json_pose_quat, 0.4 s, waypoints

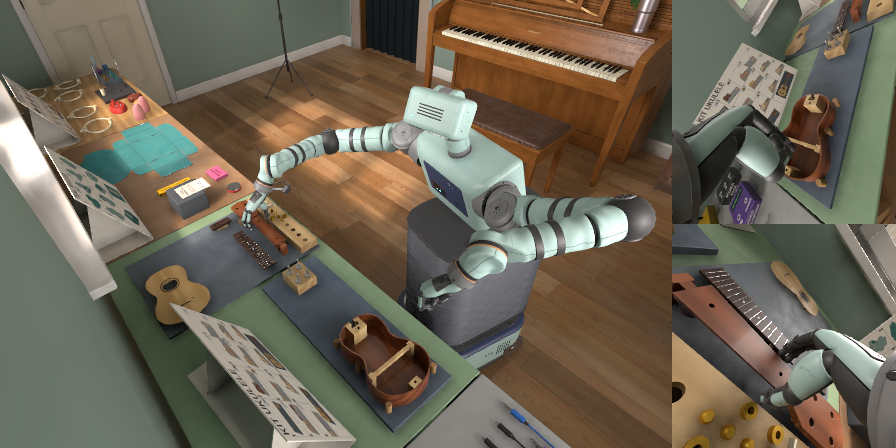R 690 -310 50, 0 0 -100, 97 23 0, 53, tips 12 6 105, 20 72 106, 6 72 105. L 472 360 200, 0 0 -100, -94 34 0, 0, tips 18 -37 68, 15 -39 104, 5 -37 62. Base. Camera 885 831 1003, -29 -69 -66, -90 44 -7
{"right": {"position": [0.690, -0.310, 0.050], "rotation": [0.000, 0.619, 0.786, -0.001], "gripper": 0.053, "thumb": [0.012, 0.006, 0.105], "index": [0.020, 0.072, 0.106], "middle": [0.006, 0.072, 0.105]}, "left": {"position": [0.472, 0.360, 0.200], "rotation": [0.001, -0.572, 0.820, 0.002], "gripper": 0.000, "thumb": [0.018, -0.037, 0.068], "index": [0.015, -0.039, 0.104], "middle": [0.005, -0.037, 0.062]}, "base": [0.000, 0.000, 0.000]}

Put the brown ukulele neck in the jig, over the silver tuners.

{"right": {"position": [0.689, -0.310, 0.051], "gripper": 0.032, "thumb": [0.012, 0.015, 0.105], "index": [0.020, 0.060, 0.106], "middle": [0.006, 0.062, 0.105]}, "left": {"thumb": [0.019, -0.037, 0.068], "index": [0.015, -0.041, 0.105]}}
